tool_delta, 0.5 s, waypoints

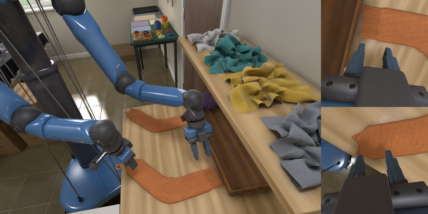R -170 597 381, 13 98 16, 79 0 -62, 42. L 114 591 399, 14 92 -37, -96 4 -27, 38. Base. Camera 668, -5 65 76, 100 8 0

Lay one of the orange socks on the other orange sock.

R520489536500500501497 L550497555498504497500 B500500500
